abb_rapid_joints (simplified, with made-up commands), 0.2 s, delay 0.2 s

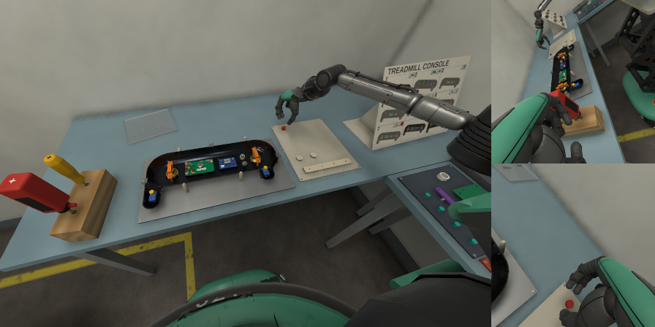R joints 76 60 -78 82 81 -47 0, 606 -315 98, -1 0 -100, 93 36 -1, 30, tips 15 24 125, 24 69 125, 6 69 125, -10 40 65, -22 40 58. L joints 43 109 -45 98 141 -78 -87, 342 460 223, -1 0 -100, -26 97 0, 16, tips 17 -25 107, 17 -68 108, 6 -43 74, -10 -41 66, -21 -39 59. Torso joints 274. Base. Head -15 47. Camera 117 -20 515, 59 -18 -79, -25 -97 2
T_ROB_R: MoveAbsJ [75.5,59.7,-77.9,81.6,81.0,-46.9,0.4], v10, fine, tool0;
T_ROB_R: g_MoveTo 30.2;
T_ROB_R: Set_thumb [14.9,24.0,124.6];
T_ROB_R: Set_index [23.7,69.3,125.3];
T_ROB_R: Set_middle [5.9,69.0,125.2];
T_ROB_R: Set_ring [-9.9,39.9,65.5];
T_ROB_R: Set_little [-21.8,40.0,58.3];
T_ROB_L: MoveAbsJ [42.8,108.5,-45.4,97.8,141.2,-78.1,-87.3], v10, fine, tool0;
T_ROB_L: g_MoveTo 15.6;
T_ROB_L: Set_thumb [17.1,-25.2,106.8];
T_ROB_L: Set_index [17.1,-68.4,107.6];
T_ROB_L: Set_middle [6.2,-43.3,73.7];
T_ROB_L: Set_ring [-9.7,-40.6,66.3];
T_ROB_L: Set_little [-20.9,-38.7,59.4];
Set_torso [273.6];
Set_base [0.0,0.0,0.0];
Set_head [-14.8,46.7];

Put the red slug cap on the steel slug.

T_ROB_R: MoveAbsJ [74.0,50.8,-78.8,63.6,82.8,-42.4,-3.9], v400, fine, tool0;
T_ROB_R: Set_thumb [15.0,24.1,124.6];
T_ROB_R: Set_index [23.8,69.0,124.9];
T_ROB_R: Set_ring [-9.9,40.2,65.0];
T_ROB_R: Set_little [-20.9,39.0,59.8];
T_ROB_L: MoveAbsJ [42.7,108.5,-45.7,97.8,141.2,-78.0,-87.5], v10, fine, tool0;
T_ROB_L: g_MoveTo 15.3;
T_ROB_L: Set_thumb [17.1,-25.3,106.8];
T_ROB_L: Set_index [16.7,-68.4,107.5];
T_ROB_L: Set_middle [6.2,-43.3,73.9];
T_ROB_L: Set_ring [-9.8,-40.7,66.4];
T_ROB_L: Set_little [-20.6,-38.6,59.3];
Set_torso [274.8];
